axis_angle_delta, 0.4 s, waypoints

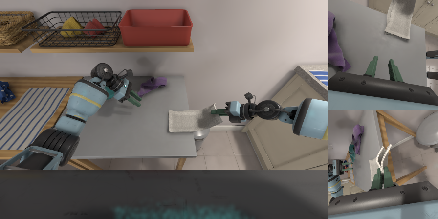R 497 -245 85, 42 65 -64, 2 -71 -71, 6. L 563 131 92, -6 -62 -78, -100 -1 9, 31. Base. Head 0 52. Camera 131 0 580, 62 0 -79, 0 -100 0

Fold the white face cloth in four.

right position: -0.1 -0.8 0.9; rotation: -0.99 -0.04 -0.16 2.9; gripper: 0.6
left position: 0.0 0.0 0.0
base: 0.0 0.0 0.0
head: 0.0 -0.1
